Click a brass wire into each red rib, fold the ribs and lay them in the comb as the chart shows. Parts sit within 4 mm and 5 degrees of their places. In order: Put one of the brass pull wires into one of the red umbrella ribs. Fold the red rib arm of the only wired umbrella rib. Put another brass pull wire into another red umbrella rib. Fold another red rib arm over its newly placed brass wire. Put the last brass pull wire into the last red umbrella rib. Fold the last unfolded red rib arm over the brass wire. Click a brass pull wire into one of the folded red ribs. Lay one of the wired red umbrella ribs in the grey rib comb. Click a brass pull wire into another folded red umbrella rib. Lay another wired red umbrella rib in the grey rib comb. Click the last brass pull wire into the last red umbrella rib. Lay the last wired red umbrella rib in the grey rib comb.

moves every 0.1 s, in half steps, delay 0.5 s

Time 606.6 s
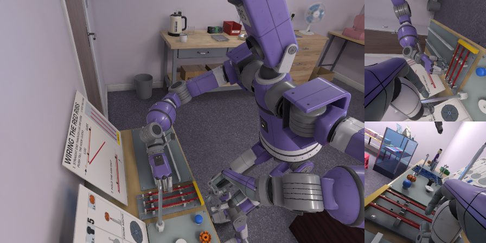C537 R500670370521594472523467408006t518532606i518563608m506543574r490540566e506626473 L529627329431569479529500404005t515467624i515439626m506456574r490460566e640581312

R491428557500500510500t497486501i498515500e484452566
R497436572503502519500t497485508i498517509e487446581
R499444583504504527500t498485514i498517517e496444592
R503456587505502531500t502482515i499517515e506450594
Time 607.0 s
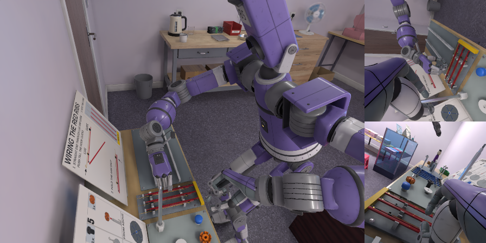C537 R500668371521594472524467408008t518531606i518564608m506543574r490540566e506625474 L529627329431569479529500404005t515467624i515439626m506456574r490460566e640581312

R504458590505502533500t502487509e514452591
R506462590505504535500e524454593
R507462588505504535500t500497501
R504462590505502535500
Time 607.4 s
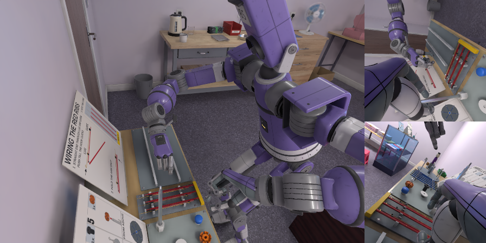C537 R498655385509596473526472408037t515512615i515586618m506543574r490540566e504615491 L529627329431569479529500404005t515467624i515439626m506456574r490460566e640581312

R504462590505502535500t498499500
R504462592507504535500
R504464590507504533500
R504466582505504531500
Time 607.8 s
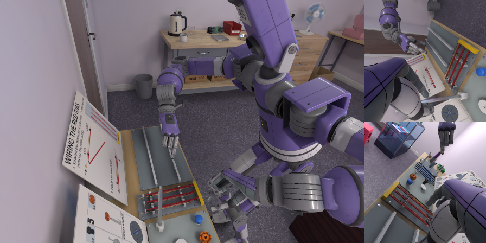C537 R499647404483596476529482406056t517499624i515596626m506543574r490540566e509605510 L529627329431569479529500404005t515467624i515439626m506456574r490460566e640581312

R503472569504502527500
R504478553503502521500
R501488531502502512500
R500496510
